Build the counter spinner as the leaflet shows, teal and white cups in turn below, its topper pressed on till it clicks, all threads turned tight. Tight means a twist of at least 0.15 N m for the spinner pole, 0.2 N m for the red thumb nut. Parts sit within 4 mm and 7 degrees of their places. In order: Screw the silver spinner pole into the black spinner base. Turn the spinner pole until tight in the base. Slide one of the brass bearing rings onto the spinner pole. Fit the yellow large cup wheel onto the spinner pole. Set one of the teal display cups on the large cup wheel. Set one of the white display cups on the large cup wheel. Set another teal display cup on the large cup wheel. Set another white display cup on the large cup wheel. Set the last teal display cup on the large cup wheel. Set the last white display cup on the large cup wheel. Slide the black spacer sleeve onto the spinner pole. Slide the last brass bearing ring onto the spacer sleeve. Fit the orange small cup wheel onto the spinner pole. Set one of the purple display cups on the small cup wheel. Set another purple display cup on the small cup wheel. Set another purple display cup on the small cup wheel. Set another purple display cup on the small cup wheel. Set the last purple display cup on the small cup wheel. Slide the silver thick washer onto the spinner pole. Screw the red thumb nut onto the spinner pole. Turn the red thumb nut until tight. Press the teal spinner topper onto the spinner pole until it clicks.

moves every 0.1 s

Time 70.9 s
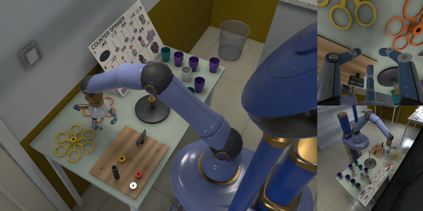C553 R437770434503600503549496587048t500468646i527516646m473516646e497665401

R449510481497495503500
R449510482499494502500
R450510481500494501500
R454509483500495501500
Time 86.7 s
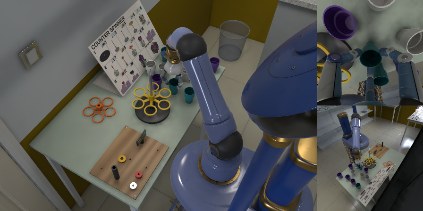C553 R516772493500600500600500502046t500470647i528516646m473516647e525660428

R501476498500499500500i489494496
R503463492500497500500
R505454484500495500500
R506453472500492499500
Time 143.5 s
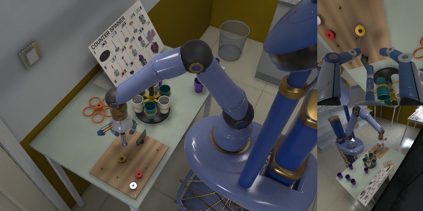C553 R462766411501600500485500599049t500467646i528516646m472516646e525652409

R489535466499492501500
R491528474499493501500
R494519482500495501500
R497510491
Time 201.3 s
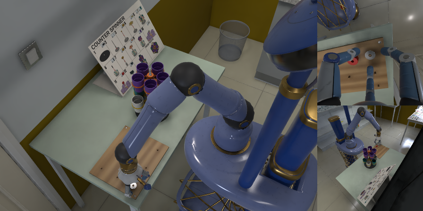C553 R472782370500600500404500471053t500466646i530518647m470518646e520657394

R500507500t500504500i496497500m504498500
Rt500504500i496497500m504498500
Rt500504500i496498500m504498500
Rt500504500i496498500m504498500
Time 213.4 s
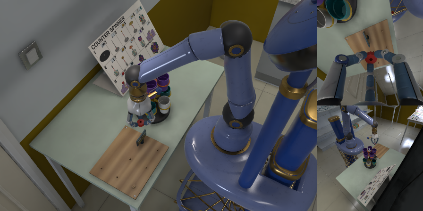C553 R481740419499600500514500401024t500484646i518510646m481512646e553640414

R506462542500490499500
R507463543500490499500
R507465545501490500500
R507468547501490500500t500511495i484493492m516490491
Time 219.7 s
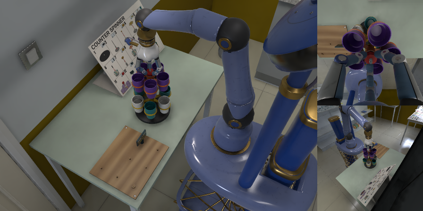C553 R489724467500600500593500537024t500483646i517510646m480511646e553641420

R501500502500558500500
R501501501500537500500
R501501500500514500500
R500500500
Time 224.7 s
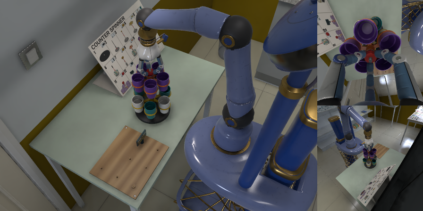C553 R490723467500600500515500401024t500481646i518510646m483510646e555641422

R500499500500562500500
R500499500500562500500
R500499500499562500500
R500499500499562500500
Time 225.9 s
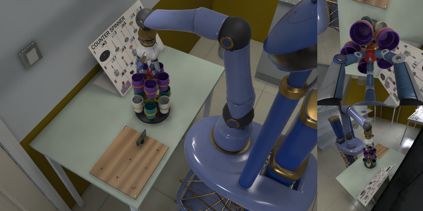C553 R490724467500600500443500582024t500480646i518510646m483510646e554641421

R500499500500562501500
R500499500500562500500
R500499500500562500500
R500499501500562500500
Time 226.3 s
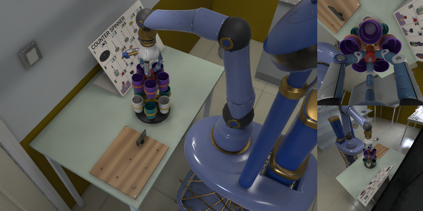C553 R490724467500600500529500596024t500480646i518510646m482510646e554641421

R500499500500562500500
R500500500500561500500
R500499500500562501500
R500499500500562501500
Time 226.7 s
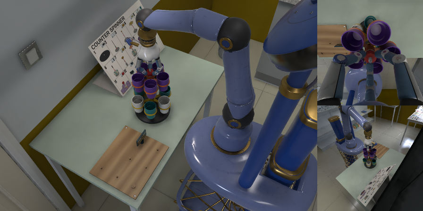C553 R490724467500600500593500537024t500481646i518510646m482510646e553641420

R500499500500558500500
R500499500500537500500
R500499500500514500500
hold
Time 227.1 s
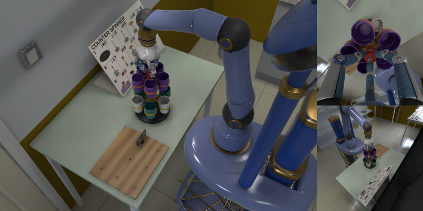C553 R490724467500600500599500483024t500481646i518510646m482510646e553641420

hold
Rt500509496i488493494m512494494
R501498500t500503498i496498498m504498498
Rt500499500i501500500m499500500
R500499500500496500500t500499500i501501500m499500500
R500499500500475500500t500499500i501501500m499501500
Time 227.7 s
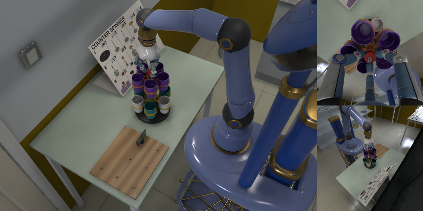C553 R490723467500600500599500485028t500479647i519511646m481510647e553641420

R500500500500453500500t500498500i502501500m498501500
R501501500500441500500t500497500i503501500m497502500
R500501500500439500500i502501500
R500500500500438500500t500498500
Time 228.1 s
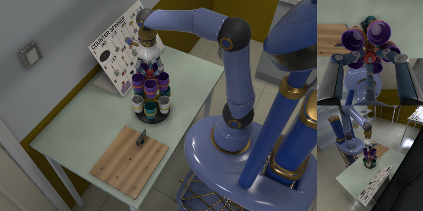C553 R490724467500600500581500558033t500476647i521512646m478512647e554641420

R500499500500438500500
R500499500501438500500t500499500i501500500
R500500500500438500500t500499500
R500500500500438500500
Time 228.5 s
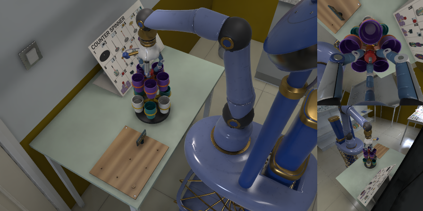C553 R490724467500600500505500600035t500475647i522513646m478512647e554641421

R500500501500438500500
R500500500500439500500
R500500500500439500500
R500500500500438500500
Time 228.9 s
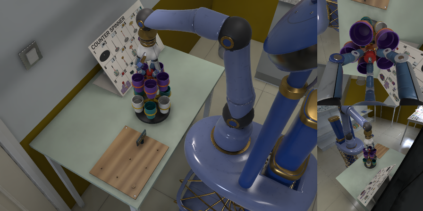C553 R490724467500600500426500567036t500474647i522513647m478512647e554641421

R501500500501438500500
R500500500501438500500
R500499500500438500500
R500499500500438500500
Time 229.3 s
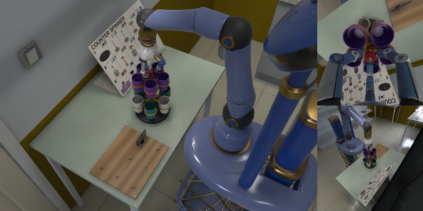C553 R490724467500600500401500483036t500474647i522513647m478512647e555641422

R500500500500439500500
R500500500501438500500
R500500500501438500500
R500500500501438500500
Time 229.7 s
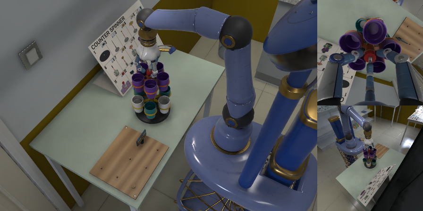C553 R490724467500600500452500412036t500474647i522513647m478512647e555641422

R500500500500439500500
R500500500500438500500
R500499500501442500500
R500499500501463500500
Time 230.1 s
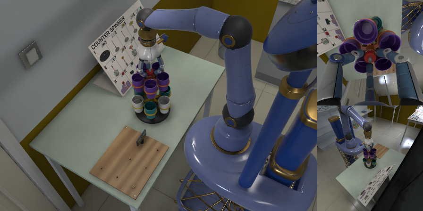C553 R490724467500600500536500407036t500474647i522513647m478512647e555641422

R500500500500486500500
hold
R500500500500500500500
Rt500503500i498499500m503499500
Rt500505500i496498500m505498500
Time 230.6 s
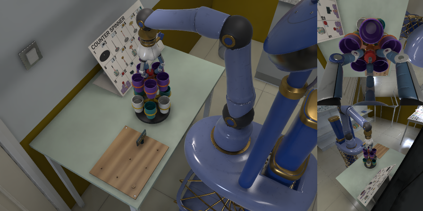C553 R490724467500600500548500412035t500475647i522512647m478512647e555641422

Rt500505500i496498500
Rt500505500i496498500m505497500
Rt500505500i496498500
Rt500503498i496498498m504498498
Rt500507496i490494495m510494494
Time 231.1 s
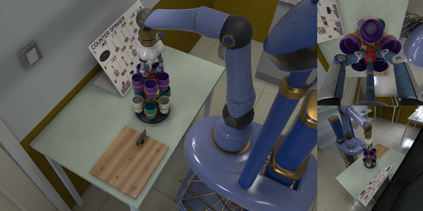C553 R490724467500600500547500412026t500480647i519511647m482511647e555641422

Rt500512494i485491492m516491491
R500499500500504500500t500513494i484491491m516490491
R500499500500525500500
R500499500500548500500
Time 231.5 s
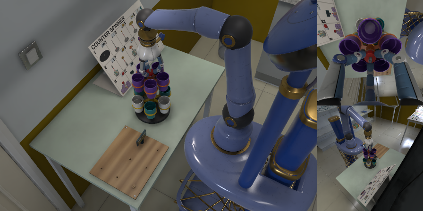C553 R490724467500600500534500406024t500480646i518510646m483510646e555641422

R501499500500559500500
R500499500500561500500
R500499500499562500500
R500499500499562500500
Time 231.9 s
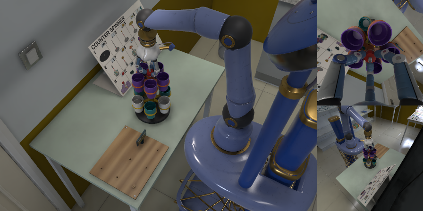C553 R490724467500600500451500413024t500480646i518510646m483510646e555641422

R500499500500562500500
R500499500500562500500
R500499500500562500500
R500499500499562500500
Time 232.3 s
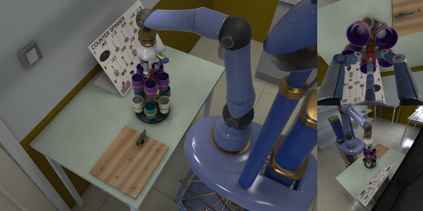C553 R490724467500600500401500485024t500480646i518510646m483510646e554641422

R500499500499562501500
R500499500500562501500
R500499499500562500500
R500499500500562500500
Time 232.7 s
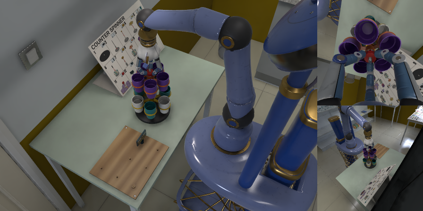C553 R490724467500600500426500568024t500480646i518510646m483510646e554641421

R500499500500562500500
R500499500500562500500
R500499500499562501500e497500496
R500499500500562501500
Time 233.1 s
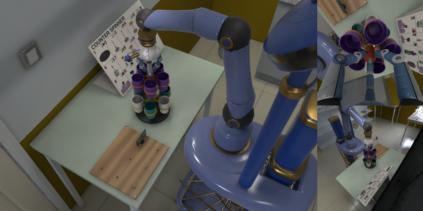C553 R490724467500600500507500600024t500480646i518510646m483510646e553641420

R500499499500562500500
R500499500500561500500
R500499500500561500500
R500499500500562500500
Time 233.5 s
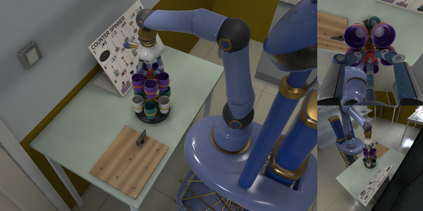C553 R490724467500600500582500558024t500480646i518510646m483510646e553641420

R500499500500563500500
R500499500500558500500
R500499500500537500500
hold
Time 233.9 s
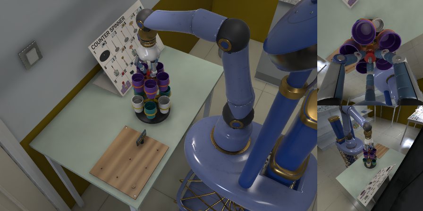C553 R490724467500600500599500485024t500480646i518510646m483510646e553641419

hold
R500499500500500500500
hold
Rt500509496i488494494m511492494
Rt500503499i496498499m504497499
R500498500t500499500i501500500m499500500
Rt500499500i501501500m499501500
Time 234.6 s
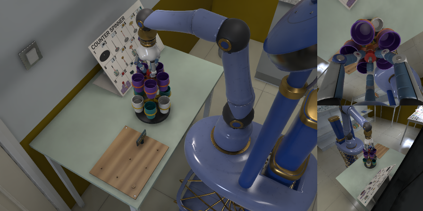C553 R490724467500600500599500483027t500479647i519510647m482511647e553641419

R500499500500496500500t500498499i501501499m499501499
R500500500500475500500t500498499i502501499m498501499
R500501500500453500500t500497500i503501500m498501500
R500501500500441500500i502501500m498501500
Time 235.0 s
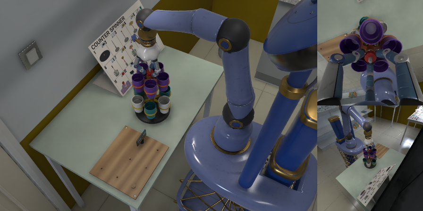C553 R490724467500600499596500528032t500476646i521512646m480512646e553641419

R500500500501438500500m498501500
R501499500501438500500t500499500m498501500
R500500500500438500500
R500500501500438500500t500499500
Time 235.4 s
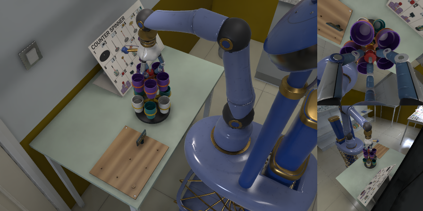C553 R490724467500600500538500592034t500475646i522512646m478513646e553641420

R500500500500438500500
R500499500500438500500
R500500500500438500500
R500500501500439500500
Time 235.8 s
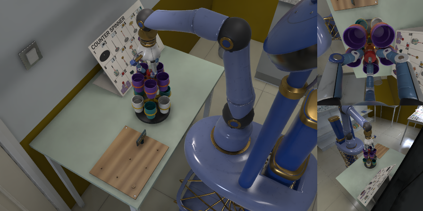C553 R490724467500600500452500588035t500475646i522512646m478513646e554641420

R500500500500438500500
R500500500500438500500
R500500500500438500500
R500499500501438500500
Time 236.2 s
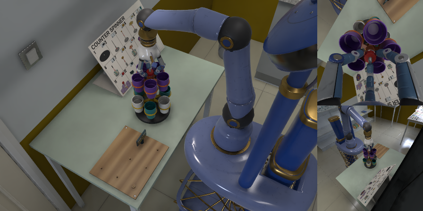C553 R490724467500600499401500517035t500475646i522512646m478513646e554641421

R500499500501438500500
R500500500501438499500
R500500500500438499500
R500500500500439500500
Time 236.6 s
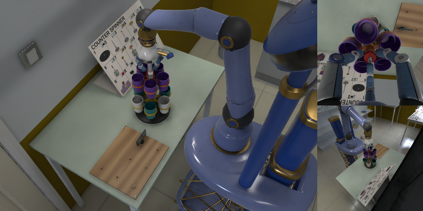C553 R490724467500600499425500433035t500475646i522512646m478513646e554641421

R500500500500438500500
R500500500501438500500
R500500500501438500500
R501499500500439500500
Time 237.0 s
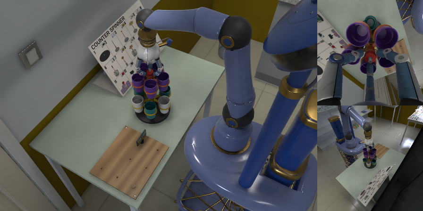C553 R490724467500600500505500400035t500475646i522512646m478513646e554641422

R500499500500442500500
R500500500500463500500
R500500500500486500500
hold
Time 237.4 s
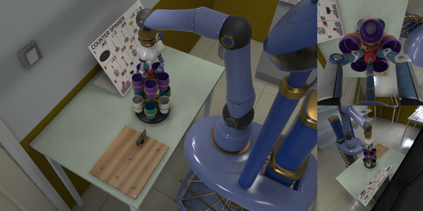C553 R490724467500600500547500412035t500475646i522512646m478513646e555641422

hold
Rt500502500i499500500m502499500
Rt500504500i497499500m504498500
hold
Rt500504500i497498500m504498500
Rt500504500i497498500m504498500
Rt500499500m499500500
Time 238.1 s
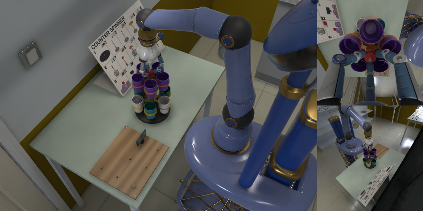C553 R490724467500600500547500412026t500479646i518511646m482510646e555641422

Rt500502499i497498499m504498498
Rt500507497i491495496m510494495
Rt500512495i487493493m515492492
R500500500t500509497i490494495m511494495
R500500500500504500500t500508497
R500500500500524500500m511494495
R500500500500547500500
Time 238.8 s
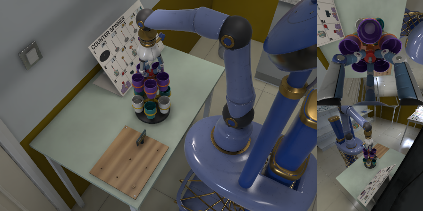C553 R490724467500600500535500406024t500480646i518510646m483511646e554641422

R500500500500559500500t500509496i489495495m511492495
R500500500500562500500t500510496i487494494m512491494
R500500500500562500500t500511495i485493493m514490493
R500500500499562500500m514490492
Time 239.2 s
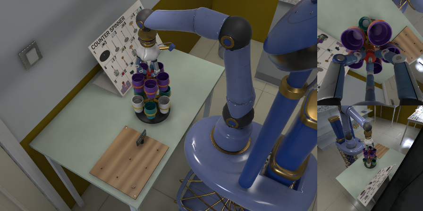C553 R490724467500600500451500413024t500480646i518510646m483510646e554641422

R500500500499562500500
R500500500500562500500t500512495
R500500500500562500500
R500500500500562500500
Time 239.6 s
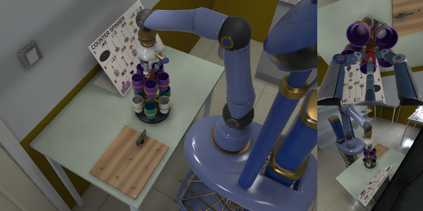C553 R490724467500600500401500484024t500480646i518510646m483510646e554641421

R500500500500562500500
R500500500500562501500
R500500500500562501500
R500500500499562500500
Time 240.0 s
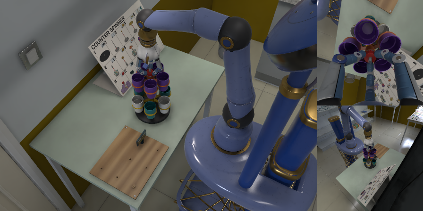C553 R490724467500600500426500567024t500480646i518510646m483510646e554641421

R500500500499562500500
R500500500500562500500
R500500499500562500500
R500500500500562501500
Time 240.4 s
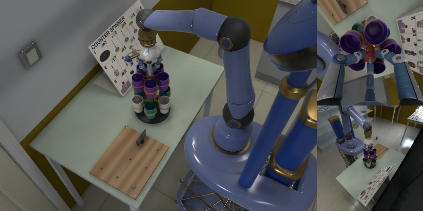C553 R490724467500600500507500600024t500480646i518510646m483510646e553641421

R500500500500562501500
R500500500500562500500
R499500500500562500500
R499500500500562500500
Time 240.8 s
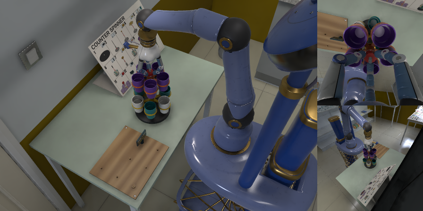C553 R490724467500600500582500557024t500480646i518510646m483510646e553641420

R500500500500562500500
R500500500500558500500i485494492m513490492
R500500500500537500500
R500500500500514500500
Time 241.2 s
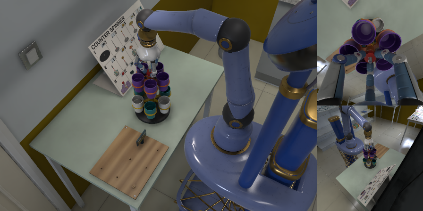C553 R490724467500600500599500485024t500480646i518510646m483510646e553641420

hold
R500499500500500500500
Rt500509496i489495495m510492495
Rt500503499i496498499m504497499
Rt500499500i501500500m499500500
R500499500t500499500i501501500m499501500
R500499500500496500500t500498499i501501499m499501499
